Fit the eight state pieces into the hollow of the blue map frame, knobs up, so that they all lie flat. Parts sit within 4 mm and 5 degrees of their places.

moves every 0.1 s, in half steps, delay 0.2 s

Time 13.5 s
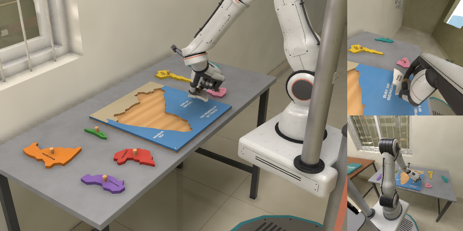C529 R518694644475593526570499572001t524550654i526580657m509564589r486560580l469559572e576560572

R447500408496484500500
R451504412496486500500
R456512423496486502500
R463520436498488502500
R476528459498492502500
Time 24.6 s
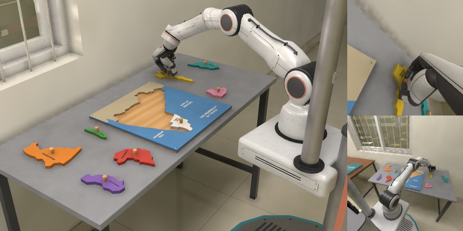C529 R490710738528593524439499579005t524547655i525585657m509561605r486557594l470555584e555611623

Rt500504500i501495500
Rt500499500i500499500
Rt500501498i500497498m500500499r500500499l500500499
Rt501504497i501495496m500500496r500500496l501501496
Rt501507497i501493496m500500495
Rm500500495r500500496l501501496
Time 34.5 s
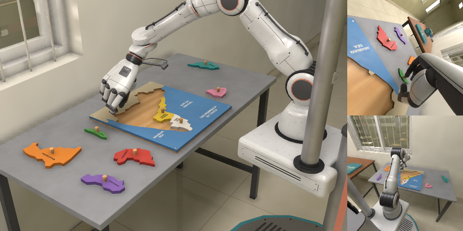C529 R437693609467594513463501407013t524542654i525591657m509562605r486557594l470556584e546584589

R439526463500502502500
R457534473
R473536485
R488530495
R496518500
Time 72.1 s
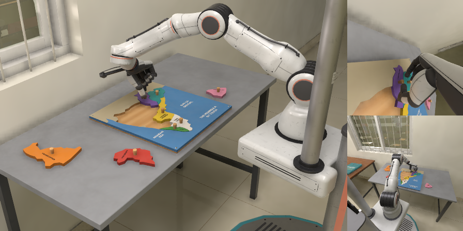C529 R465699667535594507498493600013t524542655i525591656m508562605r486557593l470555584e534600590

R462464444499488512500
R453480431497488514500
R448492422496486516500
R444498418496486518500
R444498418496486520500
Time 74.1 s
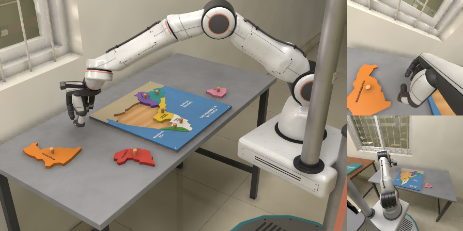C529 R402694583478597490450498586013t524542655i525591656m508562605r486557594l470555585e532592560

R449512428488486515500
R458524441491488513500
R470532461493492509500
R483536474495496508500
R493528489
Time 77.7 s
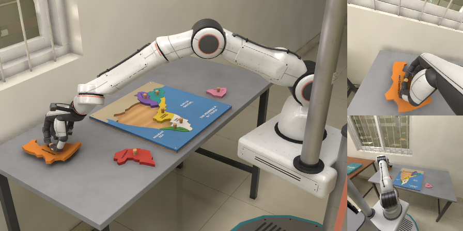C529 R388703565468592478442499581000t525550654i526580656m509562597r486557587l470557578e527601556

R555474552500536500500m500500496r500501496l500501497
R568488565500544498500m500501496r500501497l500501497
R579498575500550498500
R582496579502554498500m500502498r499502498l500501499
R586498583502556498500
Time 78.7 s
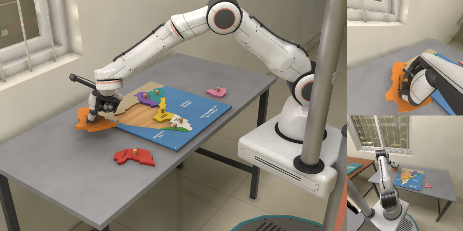C529 R424694602461592509521500598001t525550654i526580656m509564589r486561580l469559573e536587560

R584498583502558498500
R580500579502556496500
R571508570500550496500
R560518559500542498500
R542528541502528498500
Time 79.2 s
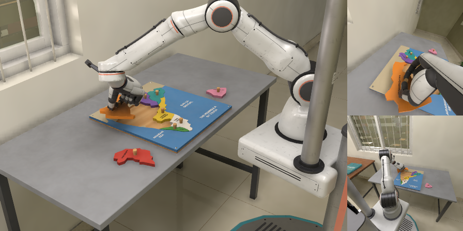C529 R446695625471592526567500574001t525550654i526580656m509564589r486561579l469559573e535589568

R526536523502516498500
R511532509
R504520502500502500500
hold
R504500500
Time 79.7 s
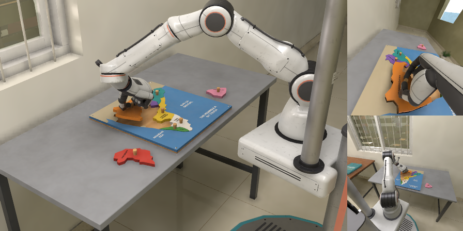C529 R454703633477592532579499561001t525550654i526580656m509564589r486561579l469559573e532594572

hold
hold
R502498498
hold
hold
hold
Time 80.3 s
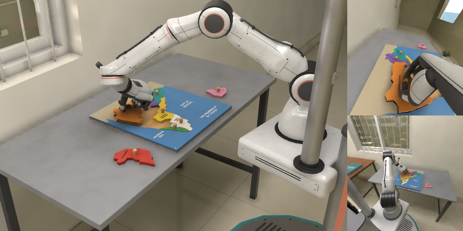C529 R454704633477592531579499561001t525550654i526580656m509564589r486561579l469559573e532594572

R502500500502502500500
R504504498504502500500
R504508498504502498500
R502508498
R502508500502502500500t500506498i501492496
R502508500
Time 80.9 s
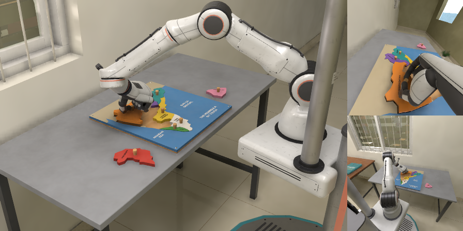C529 R454705633478592534580497560001t525550654i526580656m509564589r486561579l469559573e531596571

R502508500
R502508500
R502508500
R502506500
R500502500
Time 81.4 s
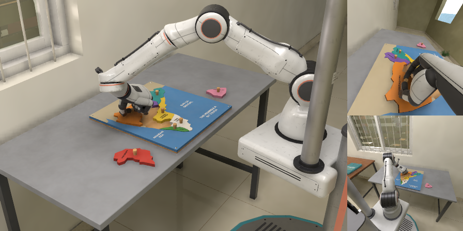C529 R454708633479591535581497559001t524550654i526580656m509564589r486561579l469559573e529598571

hold
hold
R502500500t501505499i501494497
Rt500502500i500498499
R502500500t500499500i500501500
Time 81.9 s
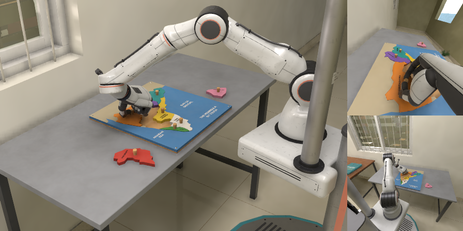C529 R454709633478591535581497559001t524550654i526580656m509564589r486561579l469559573e529599571

Rt500499500
Rt500498500i500501500
Rt500497500i500502500
Rt500494500i499506499m500500502r500499501l500499501
Rt500493500i498510499m500499508r500496504l501497504
Rt500496500i499508500m500499508r500497509l501497508
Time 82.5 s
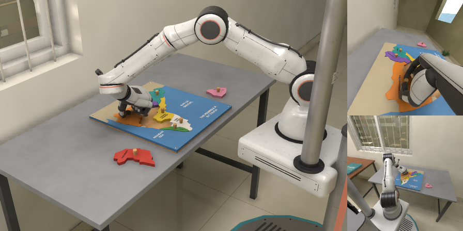C529 R454710633478591535581497559007t524546654i525584656m509564590r486561580l469559573e529599572

Ri499504500m500500509r500500507l500499506
R502496500m500499508r500499504l501499504
R502488500m500499507r500500503l501500502
R502474498m499500503r500500503l501500502
R502456496m499500502r500500503l500500503
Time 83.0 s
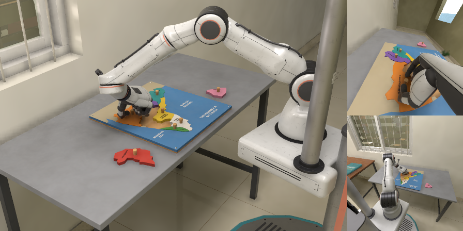C529 R454709633478591535581497559014t524541654i524592656m509562603r486558589l470556581e529599571

R503442488498502500500t501500500i500499500r500500503
R505440470498504500500m500500501l501500502
R507446452500508500500r500499502
R509464433498512500500
R511480417498514500500
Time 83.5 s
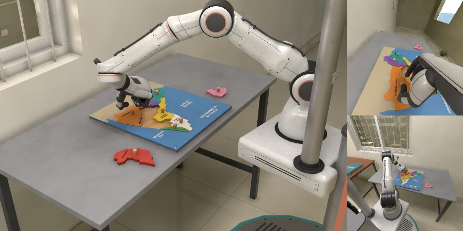C529 R455696627479592534582497557014t525541654i524592656m509562605r486558593l470556584e533592568

R514492407498514500500
R515496399498514500500
R515498397496516500500
R515500395496516500500
R515500397496516500500
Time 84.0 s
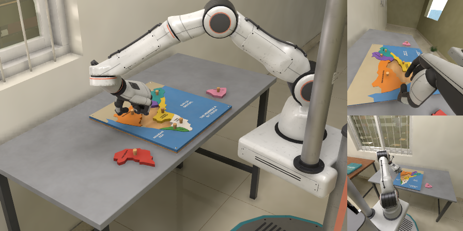C529 R458693602483592535589499546014t525541654i524592656m509562605r486557594l470556584e533591558

R515500397496516500500
R515500399496516502500
R514506403496516502500
R515518415496514500500
R512530427496510500500
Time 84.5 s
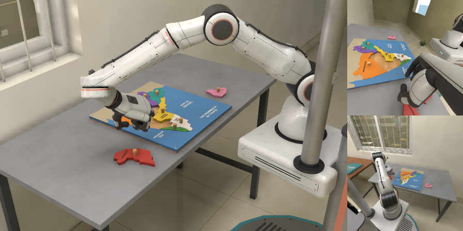C529 R461693574488593535595501532014t525541654i524592656m509562605r486557594l470556584e532593548

R509538449496508502500
R507540471
R505532488
R502520496498500500500
R502508498
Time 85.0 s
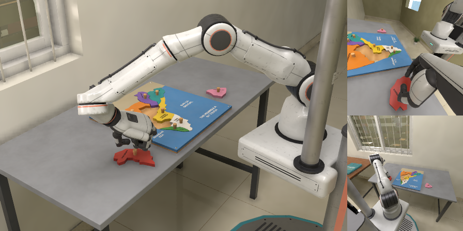C529 R463703562490593534597501526014t525541654i524592656m509562605r486557594l470556584e529598544

hold
hold
R502498500
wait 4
R504508500
R504520500
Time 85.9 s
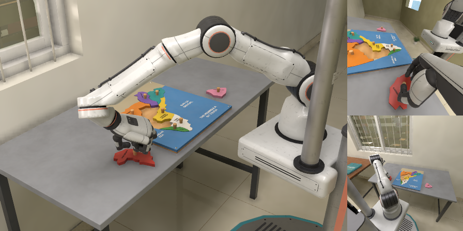C529 R463704562490594533597501526014t525541654i524592656m509562605r486557594l470556584e529599543

R504526500498500500500
R502524502t500503500i500498500
R502516502t500505500i501495500
R502510500
R502504500t500503500i501495500
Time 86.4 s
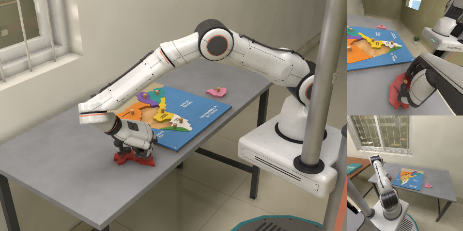C529 R463710562490594533597501526011t525544654i525590656m509562605r486557594l470556584e527602544

Rt500502500i500495500
Ri500495500
Rt500502500i500495500
Rt500503500i501495500
Rt500504500i501495500
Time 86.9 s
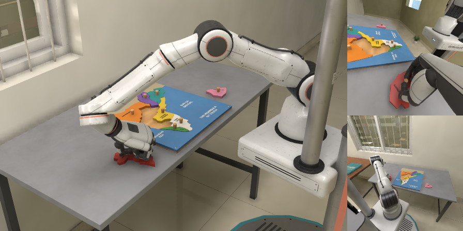C529 R463711562490594532597501526003t525548654i526583657m509562605r486557594l470556584e527602544

Rt500500499i500499499
Rt500502498i500497497m500500498r500501498l500500499
R502498500t501505497i501494496m500500495r500500496l500500496
R502486500t501507497r500500496l501500496
R502472500500498504500t501507498i501494498m500500495r500500496l501501496
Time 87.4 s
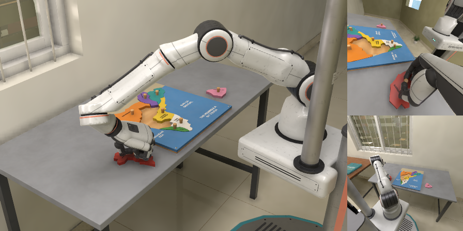C529 R463711562490594532597501526001t525549654i526580656m509562603r486557592l470556583e527602544

R504456502499494506500i501494498m500500496r500500496l501501496
R505446507499486506500m500500496r500500496
R506444515500472504500t500507498i501493497m500500496r499501496l500501497
R510450523502460502500m500500496r499501496l500501497
R511462527502450500500t501507497m500500496r500501496l500501497
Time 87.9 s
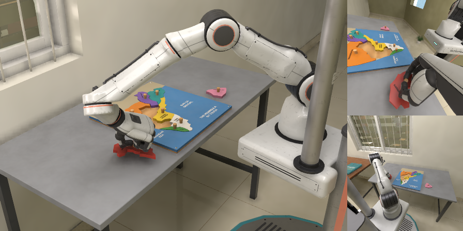C529 R463700564482594530593506537000t525550654i526580657m509562596r486557585l470557577e534590544

R511474531500446498500m500500496r500501497l500501497
R513484533500444498500
R512492535500444496500m500501497r499502498l500501498
R512494535500444496500
R510494535500444496500
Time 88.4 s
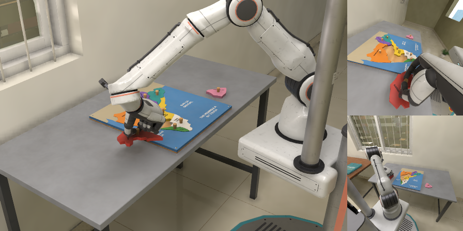C529 R465694571471594518563505578000t525550654i526580657m509562590r486559581l469559573e549574547

R512494537498444496500m500501500r500502499
R512494539498444496500
R512494541498444496500
R512496543498444498500
R511496545498444500500
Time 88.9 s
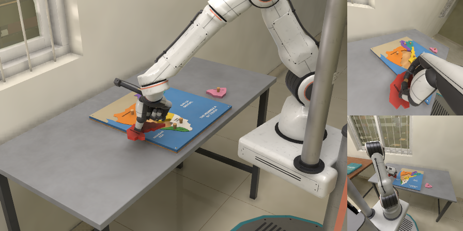C529 R467694581470595500514504599001t525550654i526580657m509564589r486561579l469559572e563564554

R511496545498444500500
R511496547498444500500
R511498547498444502500
R511498549500444504500
R511498549500442504500
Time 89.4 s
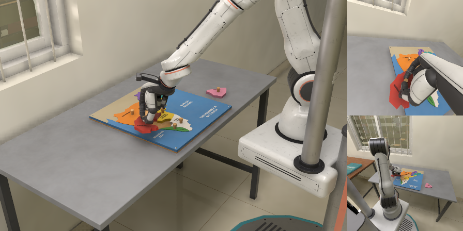C529 R470694592475595483462506592001t525550654i526580657m509564589r486561579l469559572e575559562

R511498549500442504500
R511498549501446506500
R509496549501446508500
R509496549501444508500
R509502547503444510500
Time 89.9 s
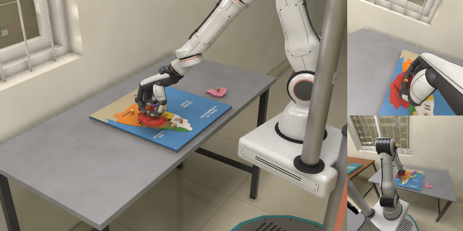C529 R473694603484595474420503560001t525550654i526580657m509564589r486561579l469559572e576560572

R508506543503448510500
R506512535501456508500
R507520527499464506500
R506528519498474504500
R505530513498486502500
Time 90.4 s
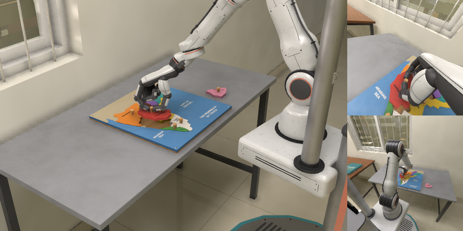C529 R476698613491595470402496517001t525550654i526580657m509564589r486561579l469559572e570566586

R501526506498494500500
R502520502498500498500
R502510500
hold
R502498500500500500500
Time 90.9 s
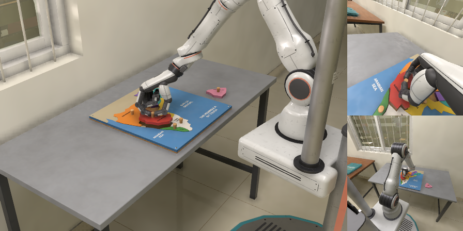C529 R476704615494595468401497511001t525550654i526580657m509564589r486561579l469559572e566570592

hold
hold
hold
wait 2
R502500498500498502500
R502504498502496502500
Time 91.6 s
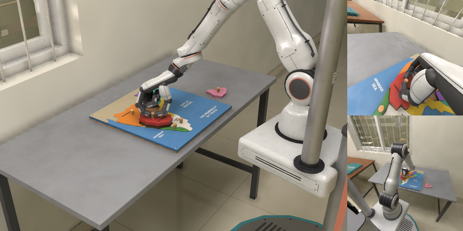C529 R476704615494595468401497511001t525550654i526580657m509564589r486561579l469559572e566570592

R504508498504494502500
R504508498
R504510498
R502510500
R502510500
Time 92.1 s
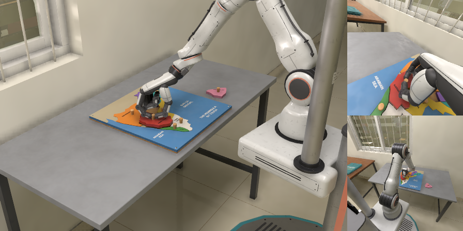C529 R476707615494595469400496507001t525550654i526580657m509564589r486561579l469559572e565572593

R502508500
R502506498
R500504498
R500502498
hold
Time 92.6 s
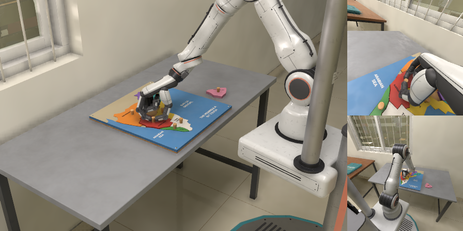C529 R476709615494595469400496508001t525550654i526580657m509564589r486561579l469559572e564573594

hold
R502500500t501506498i501494497
Rt500502499i500497499
Rt500499500i500501500
R502500498t500499500
Rt500498500i500502500
Rt500498500i500502500
